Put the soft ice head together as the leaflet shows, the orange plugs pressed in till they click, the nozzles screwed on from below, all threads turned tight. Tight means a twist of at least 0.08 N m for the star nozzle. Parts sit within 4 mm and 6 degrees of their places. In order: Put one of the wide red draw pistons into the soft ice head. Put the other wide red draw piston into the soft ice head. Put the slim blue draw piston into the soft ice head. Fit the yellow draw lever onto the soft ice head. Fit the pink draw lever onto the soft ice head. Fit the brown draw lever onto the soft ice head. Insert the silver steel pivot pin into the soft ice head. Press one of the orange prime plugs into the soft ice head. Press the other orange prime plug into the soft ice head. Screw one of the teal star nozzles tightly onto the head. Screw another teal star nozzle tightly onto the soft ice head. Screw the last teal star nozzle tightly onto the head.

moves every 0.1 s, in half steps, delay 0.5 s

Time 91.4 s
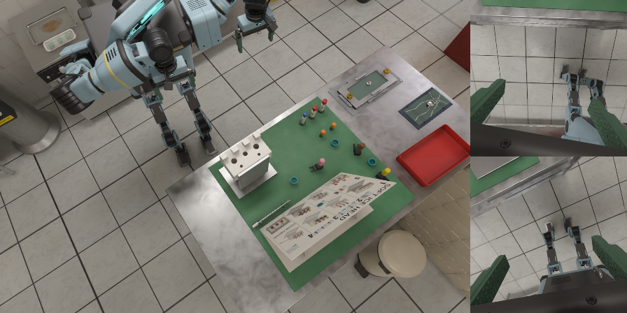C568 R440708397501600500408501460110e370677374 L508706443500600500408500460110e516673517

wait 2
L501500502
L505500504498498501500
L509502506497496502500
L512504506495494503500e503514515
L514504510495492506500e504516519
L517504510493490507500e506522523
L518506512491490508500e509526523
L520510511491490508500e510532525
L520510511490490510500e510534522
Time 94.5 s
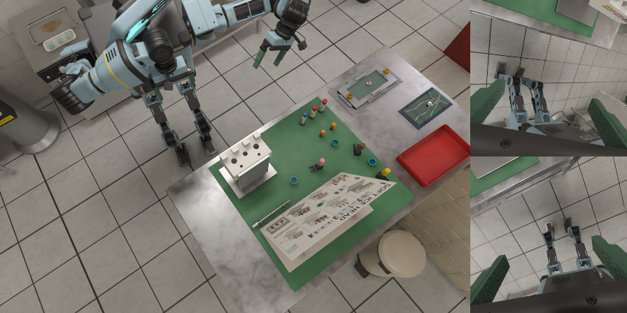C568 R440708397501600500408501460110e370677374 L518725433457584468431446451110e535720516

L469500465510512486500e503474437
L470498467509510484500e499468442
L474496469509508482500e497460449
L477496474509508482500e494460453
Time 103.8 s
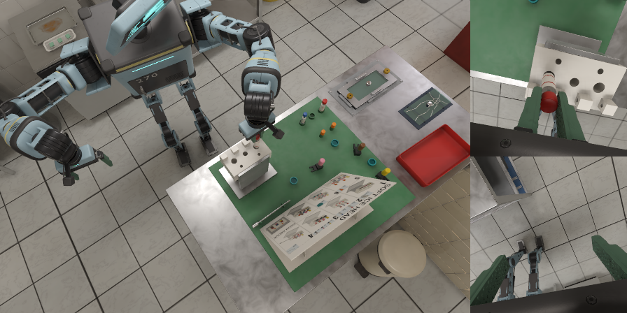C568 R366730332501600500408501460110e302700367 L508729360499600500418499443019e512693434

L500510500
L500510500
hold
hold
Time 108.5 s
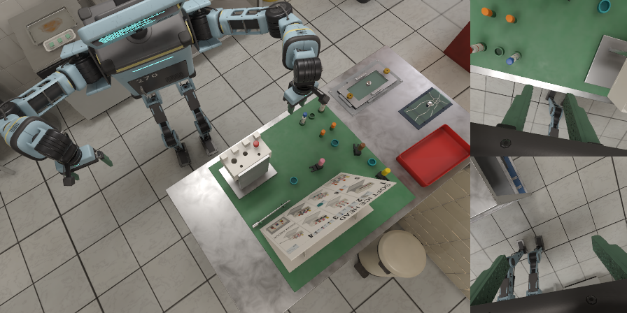C568 R366730332501600500408501460110e302700367 L549733395498600500420499441041e533700467

L565558555501498498500
L564564557
L562566553500498500500
L558568548
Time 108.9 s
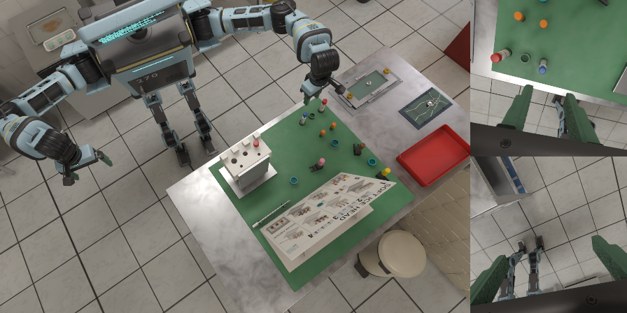C568 R366730332501600500408501460110e302700367 L565744408499600500421499439041e537706477

L539562533
L521552519
L508530507
hold
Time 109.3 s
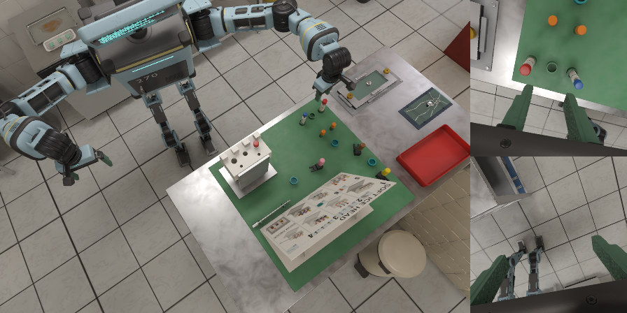C568 R366730332501600500408501460110e302700367 L579757420499600501422500438041e538712484

hold
hold
L497520498498498499500
L495542497
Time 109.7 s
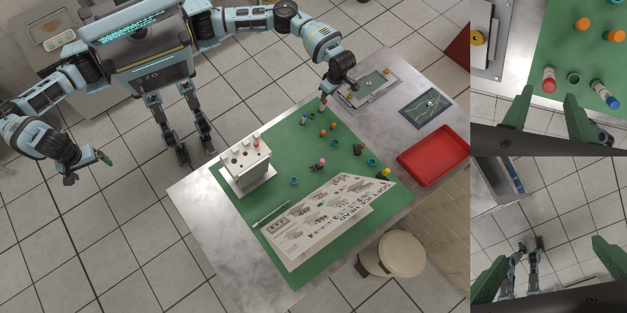C568 R366730332501600500408501460110e302700367 L585768425499600501422500438041e539716486

L498552499
L500546500e500506500
L500528500
hold
hold
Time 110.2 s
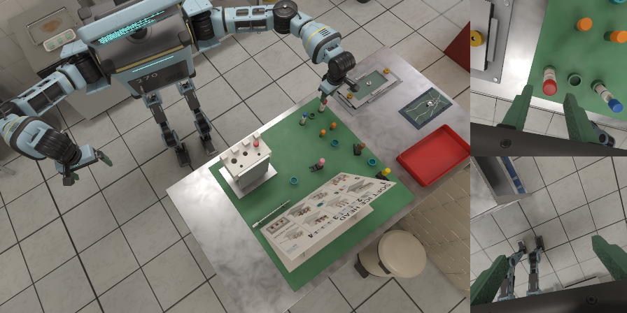C568 R366730332501600500408501460110e302700367 L584771425500600500422500437041e539717487

L500500500500500500460
hold
hold
hold
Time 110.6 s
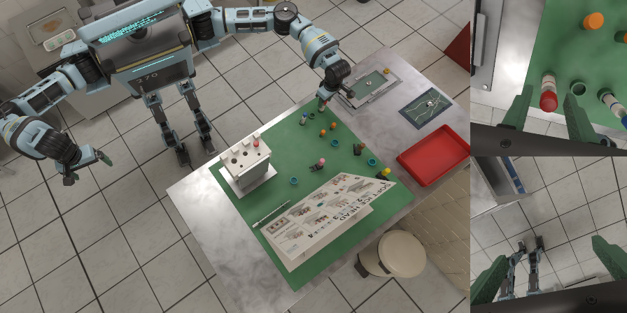C568 R366730332501600500408500460110e302700367 L584779425499600500422500437041e539718487

hold
hold
hold
hold
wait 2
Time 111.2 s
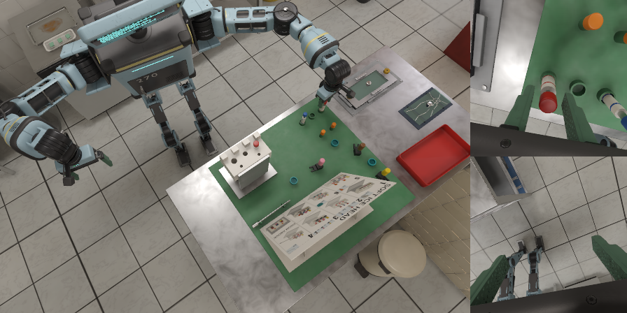C568 R366730332501600500408501460110e302700367 L584779425499600500422500437023e539718487

L498474499
L495446497
L479428484
L463422472
L446422458
L435428452500502500500
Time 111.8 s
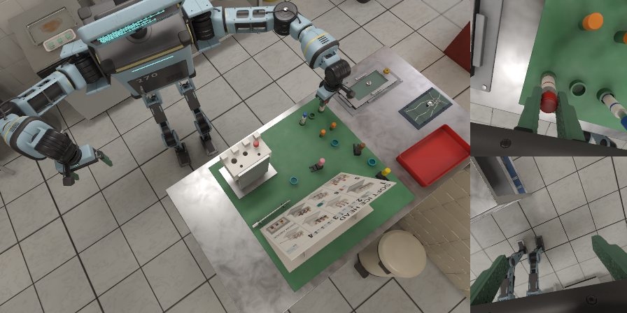C568 R366730332501600500408500460110e302700367 L584777425499600500422500437019e539718487

Re500502500 L428436448e495470476
L427440445500502500500e493466468
L426444444
L425444442500502500500
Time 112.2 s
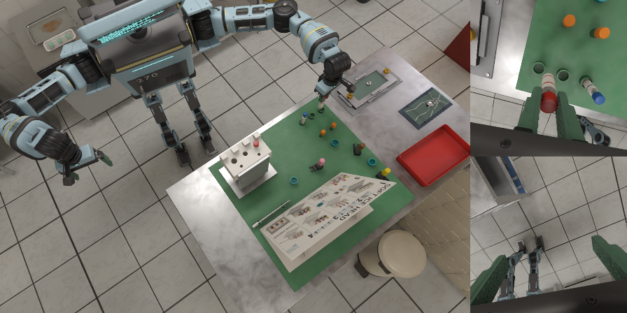C568 R366730332501600500408500460110e302700367 L577761419500600500422500437019e539713486

L425448442
L425450442500502500500
L422450438e479466444
L425452437499502502500e474464440
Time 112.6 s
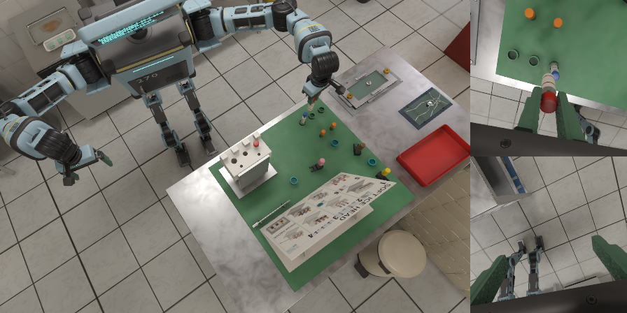C568 R366730332501600500408500460110e302700367 L561747408500600500421500438019e537707480

L423454436499502502500e471468438
L425458437500502500500e467472433
L424456435e459466434
L422462435500502500500
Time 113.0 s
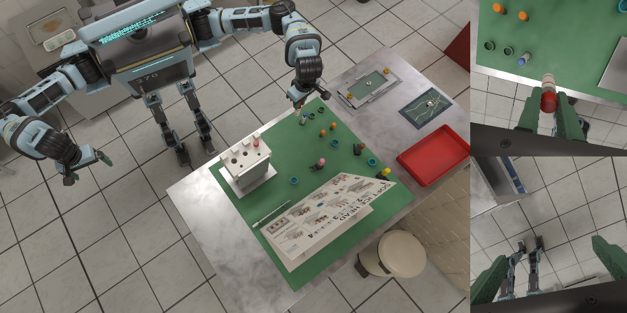C568 R366730332501600500408500460110e302700367 L545736395501600500421500439019e534701469

L423464434500504500500
L421470433
L420476430
L420482430498502499500e431484431
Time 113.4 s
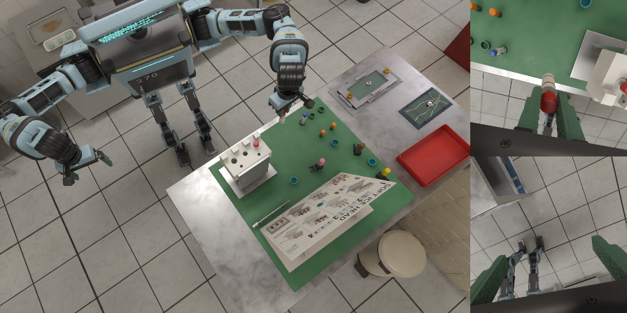C568 R366730332501600500408500460110e302700367 L528726381500600500420500440019e526694455

L417492431e425486433
L417500431
L423512434
L432528441500502500500
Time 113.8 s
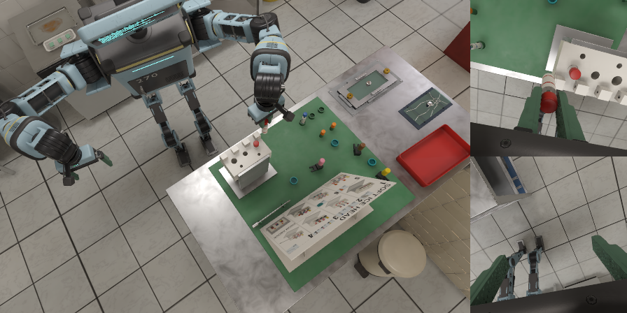C568 R366730332501600500408500460110e302700367 L511720366500600500419500442019e514690439

L455542461
L478550478
L495534493
hold
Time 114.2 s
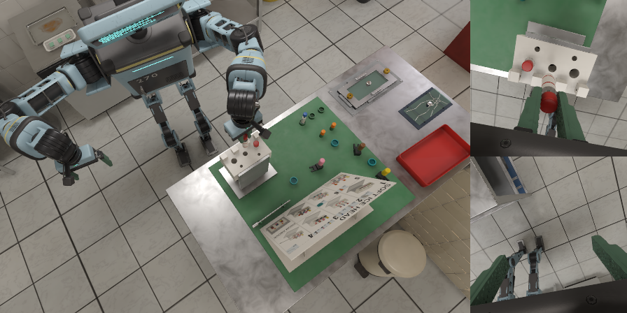C568 R366730332501600500408500460110e302700367 L494720352500600500418500442019e497689424

L499498502
hold
hold
L500504500
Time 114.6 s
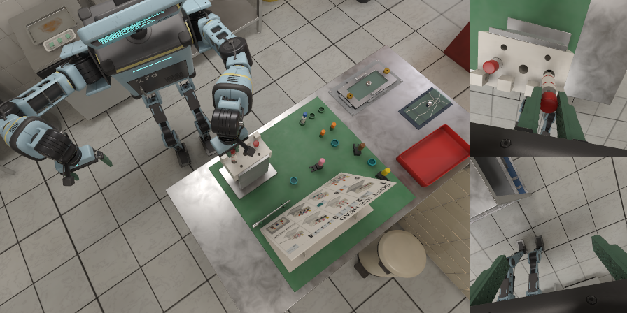C568 R366730332501600500408500460110e302700367 L487728346500600500418500443019e493694420

L500510500501500503500
L500512500500502504500
L500512500
L500512500
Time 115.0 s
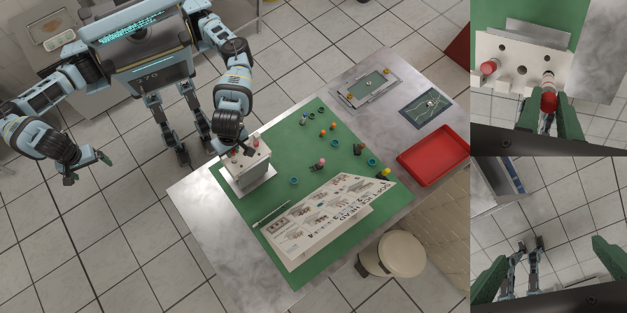C568 R366730332501600500408501460110e302700367 L487728346500600500418500443019e493694420

L500512500
L500512500
L498512499
hold
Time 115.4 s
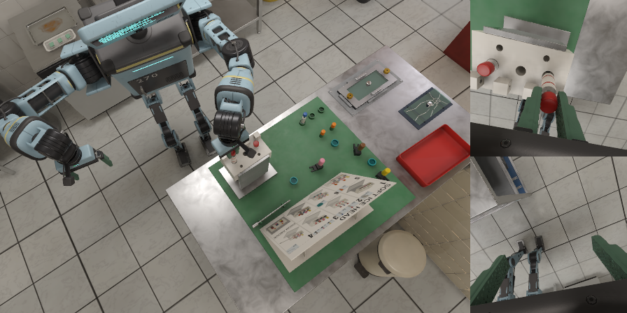C568 R366730332501600500408501460110e302700367 L487730346498600500417498444019e494695420

L500502500
hold
hold
L498522499e508504502
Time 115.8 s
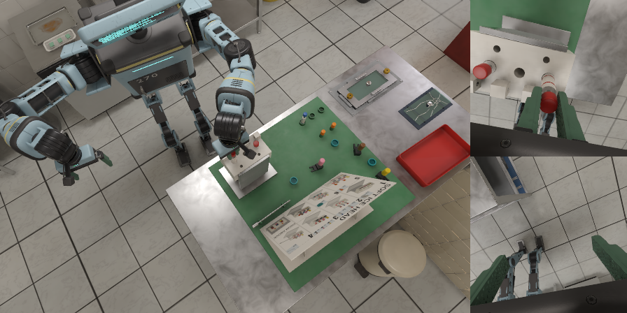C568 R366730332501600500408501460110e302700367 L487733346498600500417499444019e496696420

L498546499e516512504
L498556499
L500550500
L497526501
L497510501500500500515
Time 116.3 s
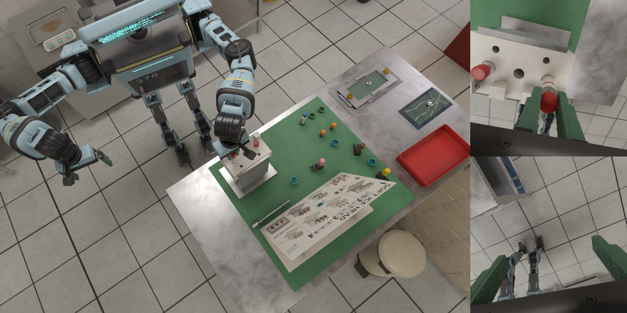C568 R366730332501600500408501460110e302700367 L487735346498600500417499444019e496697421

hold
hold
hold
hold
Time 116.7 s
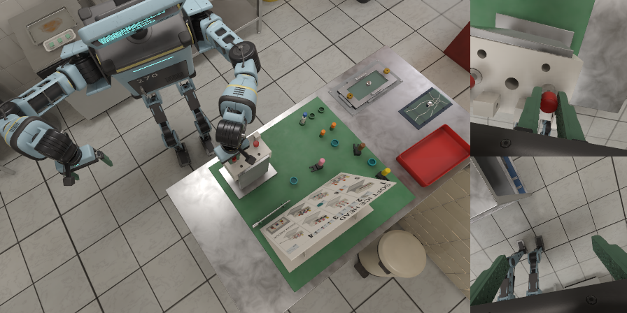C568 R366730332501600500408501460110e302700367 L487745346498600500417499444019e500701421

hold
hold
L503472499
L505448503500498500506
L519440515
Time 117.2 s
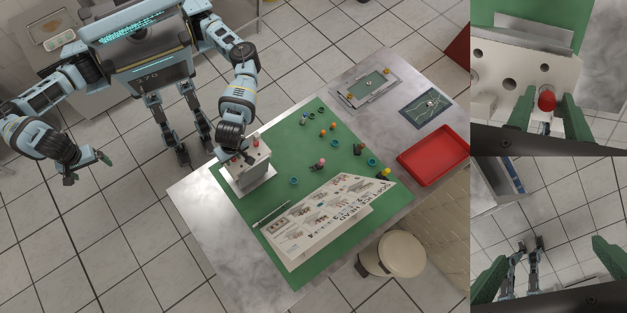C568 R366730332501600500408501460110e302700367 L487745346498600500417499444034e500701421

L539448533
L563460551e551476547
L580472566500498500500e568480563
L587484574e574494572
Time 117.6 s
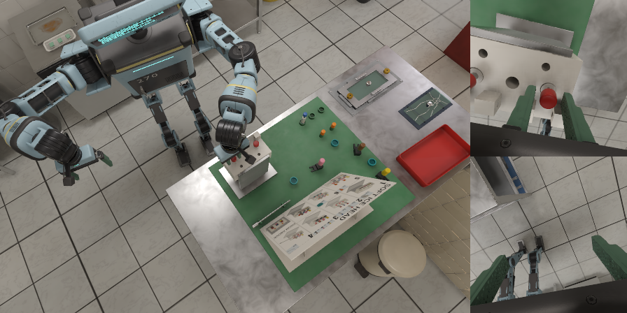C568 R366730332501600500408501460110e302700367 L487739346498600500418499443040e498698421

L586492576502498501500e567496572
L587506574503498499500e562506574
L586512571501496498500
L583520572
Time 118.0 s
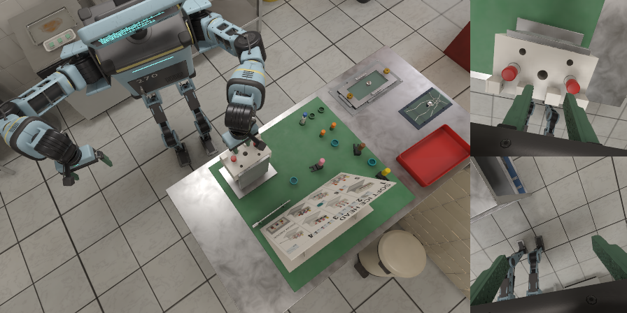C568 R366730332501600500408501460110e302700367 L497731354499600500418499443040e504694427

L583528572502498501500
L582538571502498501500
L579546567500496500500e537526569
L577552564501496498500e530524569
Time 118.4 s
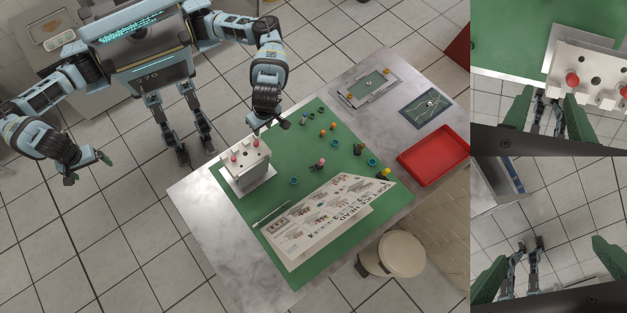C568 R366730332501600500408501460110e302700367 L518731372499600500419499441040e522695447

L575556563
L570562560500498500500
L570570560
L566570558500498500500
